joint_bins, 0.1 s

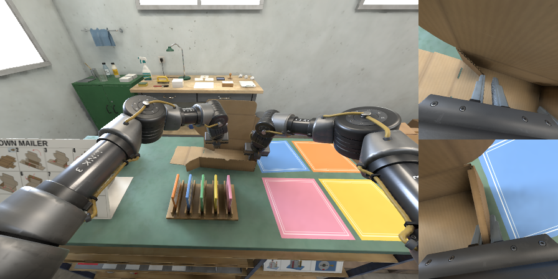R joints 97 14 -116 73 -59 -4 -30, 684 -163 22, 33 -1 -94, 0 -100 1, 9. L joints 97 -3 -111 60 -61 -11 -22, 722 29 70, 51 -1 -86, 7 -100 5, 16. Torso joints 713. Base. Head 6 38. Camera 133 10 561, 78 8 -61, 10 -99 0

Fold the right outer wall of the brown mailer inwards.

128 128 128 128 128 128 128 0 131 135 132 136 120 135 131 0 128 128 128 128 128 128
